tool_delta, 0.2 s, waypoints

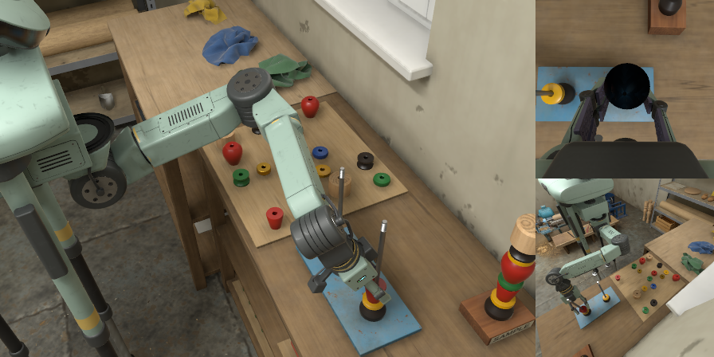R 157 845 595, 46 87 19, 38 0 -92, 52. Base. Camera 953, -4 68 73, 100 6 0

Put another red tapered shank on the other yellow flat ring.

R489498469500500500499 B500500500
